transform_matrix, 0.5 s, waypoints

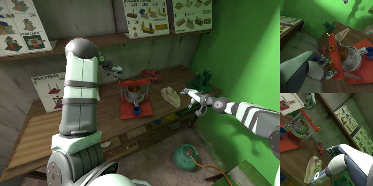R 625 83 246, 21 36 -91, 47 78 41, 81, tips 13 -10 103, 18 89 104, 3 90 105, -11 90 102. L 499 520 286, 4 3 -100, -96 28 -3, 14, tips 13 -24 105, 20 -51 105, 6 -51 106, -8 -35 50. Base. Head 37 44. Camera 121 53 705, 57 44 -69, 61 -80 0
right matrix: -0.859 0.468 0.207 0.625 0.511 0.782 0.356 0.083 0.005 0.412 -0.911 0.246; gripper: 0.081; thumb: 0.013 -0.010 0.103; index: 0.018 0.089 0.104; middle: 0.003 0.090 0.105; ring: -0.011 0.090 0.102
left matrix: -0.277 -0.960 0.036 0.499 -0.960 0.278 0.032 0.520 -0.041 -0.026 -0.999 0.286; gripper: 0.014; thumb: 0.013 -0.024 0.105; index: 0.020 -0.051 0.105; middle: 0.006 -0.051 0.106; ring: -0.008 -0.035 0.050
base: 0.000 0.000 0.000
head: 0.651 0.760

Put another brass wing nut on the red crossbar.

right matrix: -0.859 0.468 0.206 0.625 0.511 0.782 0.356 0.083 0.005 0.411 -0.911 0.245
left matrix: -0.277 -0.960 0.036 0.503 -0.960 0.278 0.032 0.525 -0.041 -0.026 -0.999 0.281; gripper: 0.000; thumb: 0.013 -0.032 0.103; index: 0.020 -0.048 0.104; middle: 0.005 -0.047 0.104
